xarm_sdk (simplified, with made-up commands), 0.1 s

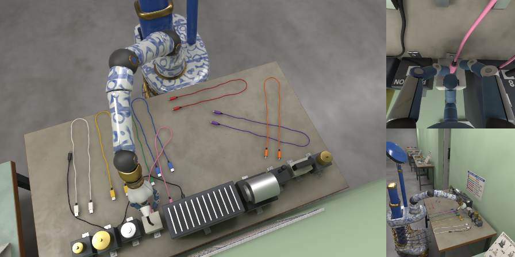R 698 -277 43, 55 4 -83, 35 89 28, 24, tips 0 -10 139, 25 14 147, 18 -10 95. Base. Camera 858 -187 1086, -37 15 -92, 33 94 2
arm.set_servo_cartesian([698.1, -277.1, 43.4, 161.5, 28.6, 149.4])
arm.set_gripper_position(142)
arm.move_thumb(0.0, -10.3, 138.7)
arm.move_index(24.8, 14.5, 146.7)
arm.move_middle(17.7, -10.3, 95.3)
base.move(0.0, 0.0, 0.0)

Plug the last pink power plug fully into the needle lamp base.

arm.set_servo_cartesian([691.9, -276.7, 43.1, 161.5, 28.6, 148.4])
arm.set_gripper_position(141)
arm.move_thumb(0.0, -10.3, 133.7)
arm.move_index(24.3, 14.2, 146.9)
arm.move_middle(18.0, -9.9, 94.9)
base.move(0.1, 0.0, 0.0)
